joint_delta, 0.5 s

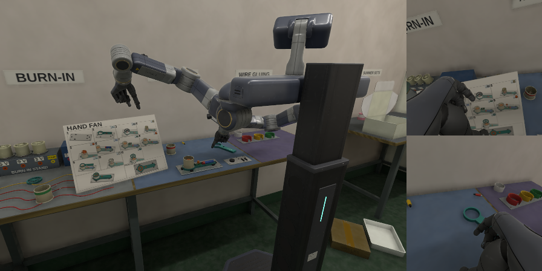R joints -4 63 -82 89 17 -107 134, 491 72 80, 33 27 -91, 69 -72 3, 41, tips 15 8 124, 15 86 126, 6 43 74, -10 40 66, -22 39 60. L joints 20 112 75 80 -65 -115 -58, 395 523 358, 15 -34 -93, -91 -41 0, 37, tips 15 -11 124, 15 -82 126, 7 -44 74, -10 -40 66, -21 -39 60. Torso joints 536. Base. Camera -554 615 533, 86 -39 -32, -40 -91 1

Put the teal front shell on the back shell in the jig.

R584483530424494500540499t500501501i500500500m500500500r500500500l500500500 L501500500500500500500501t500500500i500500500m500500500r500500500l500500500 B500500500
